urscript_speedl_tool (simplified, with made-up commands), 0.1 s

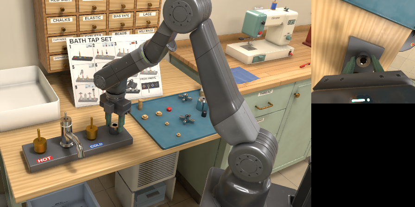R -89 695 990, 0 100 0, 82 0 -57, 47. Camera 760, 5 51 86, 100 -9 0

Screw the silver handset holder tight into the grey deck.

speedl(in_tool([-0.002, -0.002, 0.003, 0.00, -0.01, -2.00]), a=5)
rq_move(145)
